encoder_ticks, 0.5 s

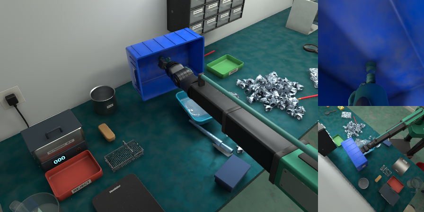R joints -34 82 178 178 -11 5 -55, 899 566 193, 82 56 -7, -28 30 -91, 0. Torso joints 579. Camera -62 425 798, 73 12 -68, 13 -99 -4
1667,2976,178,178,1923,2102,1418,0,579

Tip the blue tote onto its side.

1675,2948,209,209,1520,2193,1815,0,579
